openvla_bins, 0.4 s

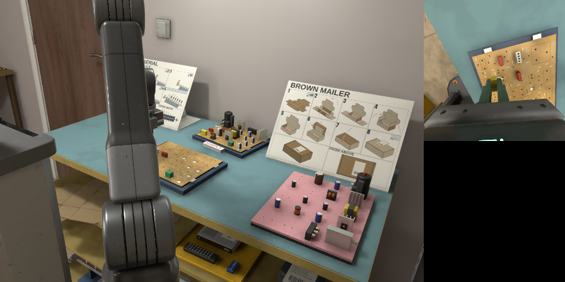R -216 19 1136, -3 91 40, 72 -26 64, 11. Base. Camera 568, 3 -91 -41

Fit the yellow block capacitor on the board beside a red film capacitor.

99 132 134 129 101 115 17 128 128 128
